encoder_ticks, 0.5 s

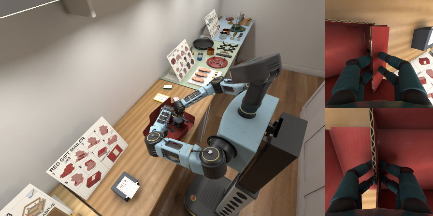R joints 61 30 -93 84 65 -70 -29, 458 -118 18, 1 0 -100, 3 100 0, 0, tips 20 -10 131, 19 4 125, -19 7 126, -19 -7 126. L joints 73 12 -99 78 64 -101 -23, 464 112 110, 2 48 -88, 3 88 48, 0, tips 19 6 129, 19 -7 130, -19 -7 131, -19 5 129. Torso joints 768. Base. Camera 22 534 1059, 46 -51 -73, -78 -62 -7
2740,2384,985,3000,2788,1249,1721,0,20,-10,131,19,4,125,-19,7,126,-19,-7,126,2874,2189,926,2937,2779,895,1790,0,19,6,129,19,-7,130,-19,-7,131,-19,5,129,768,0,0,2048

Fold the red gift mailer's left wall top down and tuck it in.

2731,2381,982,2986,2789,1260,1713,0,20,0,127,19,-8,119,-19,-7,120,-19,7,120,2873,2341,943,3046,2795,994,1748,0,19,-14,116,19,27,103,-19,31,98,-19,-27,104,767,0,0,2048
